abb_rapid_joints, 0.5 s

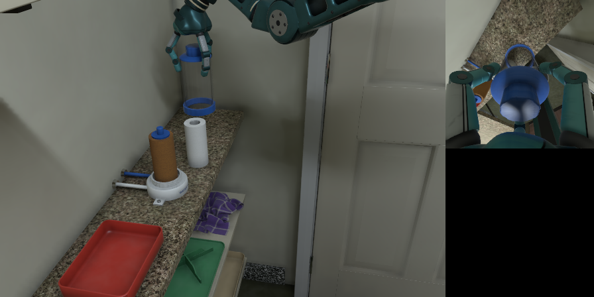R joints 24 54 59 30 -86 135, 648 -187 247, -1 1 -100, -89 -45 0, 79, tips 0 -47 152, 41 24 152, -42 24 153. Torso joints 803. Base. Camera 60 717 608, 43 -75 -50, -88 -47 -5
MoveAbsJ [23.5,54.2,59.4,29.9,-86.3,135.4], vmax, fine, tool0;
g_MoveTo 79.2;
Set_thumb [0.0,-47.1,152.3];
Set_index [41.3,23.8,152.5];
Set_middle [-42.3,24.4,152.6];
Set_torso [802.9];
Set_base [0.0,0.0,0.0];

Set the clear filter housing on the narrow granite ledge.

MoveAbsJ [25.6,53.6,39.7,26.3,-62.2,136.4], vmax, fine, tool0;
g_MoveTo 63.7;
Set_thumb [0.0,-34.9,150.3];
Set_index [25.6,15.2,149.4];
Set_middle [-27.1,15.3,149.6];
Set_base [0.2,0.0,0.0];
